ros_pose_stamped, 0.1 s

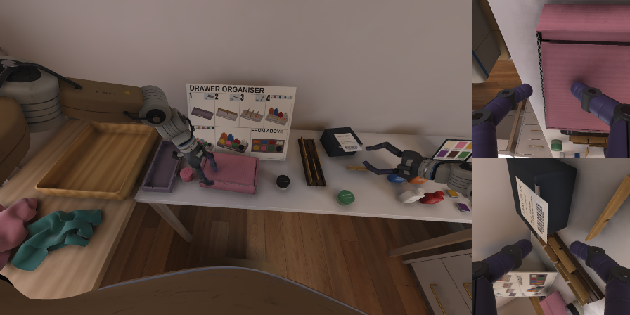R 547 -450 101, 67 52 -52, -55 -12 -83, 40, tips 0 -29 146, 0 28 147. L 415 124 85, -8 -40 -91, 100 -2 -8, 41, tips 0 29 146, 0 -28 146. Base. Head 6 52. Camera 94 6 614, 61 6 -79, 10 -99 0
right_pose: {position: {x: 0.5472, y: -0.4502, z: 0.1010}, orientation: {x: -0.733, y: 0.475, z: -0.160, w: 0.460}}
right_gripper: {position: 0.0401}
right_thumb: {thumb_x: 0.0000, thumb_y: -0.0287, thumb_z: 0.1458}
right_index: {index_x: 0.0000, index_y: 0.0280, index_z: 0.1467}
left_pose: {position: {x: 0.4152, y: 0.1240, z: 0.0846}, orientation: {x: 0.692, y: 0.690, z: -0.175, w: 0.117}}
left_gripper: {position: 0.0410}
left_thumb: {thumb_x: 0.0000, thumb_y: 0.0294, thumb_z: 0.1457}
left_index: {index_x: 0.0000, index_y: -0.0283, index_z: 0.1464}
base: {forward: 0.0000, left: 0.0000, turn_left: 0.000}
head: {pan: 0.104, tilt: 0.906}

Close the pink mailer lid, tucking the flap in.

right_pose: {position: {x: 0.5470, y: -0.4501, z: 0.1011}, orientation: {x: -0.733, y: 0.475, z: -0.160, w: 0.460}}
left_pose: {position: {x: 0.4147, y: 0.1236, z: 0.0807}, orientation: {x: 0.686, y: 0.694, z: -0.200, w: 0.094}}
left_gripper: {position: 0.0389}
left_thumb: {thumb_x: 0.0000, thumb_y: 0.0274, thumb_z: 0.1457}
left_index: {index_x: 0.0000, index_y: -0.0284, index_z: 0.1464}
head: {pan: 0.101, tilt: 0.906}
